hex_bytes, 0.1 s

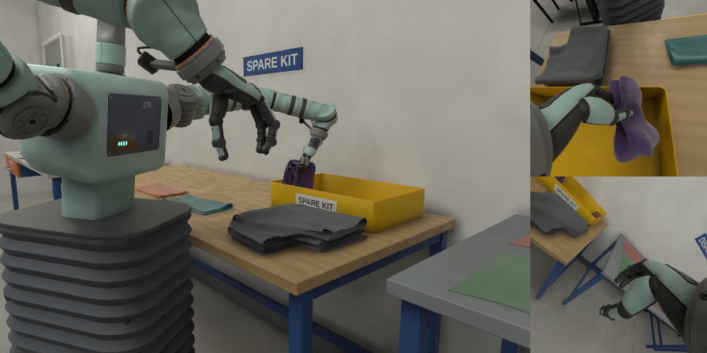R -30 47 531, 8 100 4, 85 -9 52, 47, tips 13 10 105, 18 69 105, 4 69 105. L 139 188 1406, -23 82 52, 26 -47 85, 0, tips 27 -38 104, 17 -54 104, 3 -40 106. Base. Camera 349, 0 16 99, 100 0 0

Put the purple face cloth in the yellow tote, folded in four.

8008008008008008006BB8008008008008008008008008007EC7D884B7F28177F6FFF800800800800800800800800800800800800
